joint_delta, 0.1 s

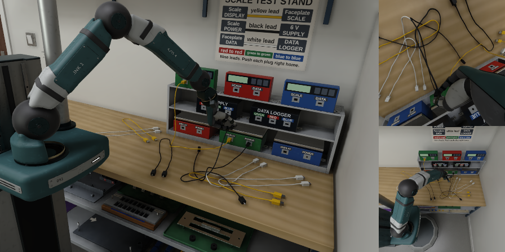R joints -58 34 94 18 -138, 447 545 186, 78 47 -41, -53 16 -83, 3, tips 15 34 124, 16 59 126, 7 45 63. Torso joints 638. Base. Camera 725 -454 584, -39 84 -37, 90 44 5

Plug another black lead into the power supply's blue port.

R454520482507460497t501515495i502485495m500500500 B500500500
